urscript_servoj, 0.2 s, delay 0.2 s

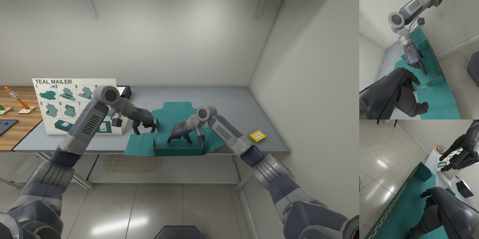R joints 18 53 -60 68 72 -72 -57, 529 4 813, 8 1 -100, 1 100 1, 71, tips 15 -12 123, 15 105 124, 6 44 74, -10 40 66, -21 39 59. L joints 39 59 -55 84 73 -92 -43, 513 161 912, 1 10 -100, -28 96 9, 31, tips 15 -14 124, 15 -76 125, 6 -44 74, -10 -40 66, -22 -39 60. Torso joints 532. Base. Camera 111 1 1396, 71 0 -71, 1 -100 0
servoj([0.3096, 0.9222, -1.0488, 1.1815, 1.2617, -1.2600, -0.9929]) # right
rq_move(65) # right
set_thumb([0.015, -0.012, 0.123]) # right
set_index([0.015, 0.105, 0.124]) # right
set_middle([0.006, 0.044, 0.074]) # right
set_ring([-0.010, 0.040, 0.066]) # right
set_little([-0.021, 0.039, 0.059]) # right
servoj([0.6892, 1.0289, -0.9658, 1.4723, 1.2803, -1.6050, -0.7560]) # left
rq_move(172) # left
set_thumb([0.015, -0.014, 0.124]) # left
set_index([0.015, -0.076, 0.125]) # left
set_middle([0.006, -0.044, 0.074]) # left
set_ring([-0.010, -0.040, 0.066]) # left
set_little([-0.022, -0.039, 0.060]) # left
set_torso([0.532])
set_base([0.000, 0.000, 0.0000])

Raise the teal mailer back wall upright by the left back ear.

servoj([0.3058, 0.9071, -1.0564, 1.1551, 1.2560, -1.2484, -1.0111]) # right
rq_move(104) # right
set_thumb([0.017, 0.003, 0.127]) # right
set_index([0.016, 0.092, 0.127]) # right
set_little([-0.021, 0.039, 0.060]) # right
servoj([0.4638, 1.1550, -0.8996, 1.0267, 1.3635, -1.4956, -1.0598]) # left
rq_move(197) # left
set_thumb([0.016, -0.020, 0.124]) # left
set_index([0.015, -0.069, 0.125]) # left
set_little([-0.021, -0.039, 0.060]) # left
set_torso([0.530])
set_base([0.000, 0.000, 0.0004])
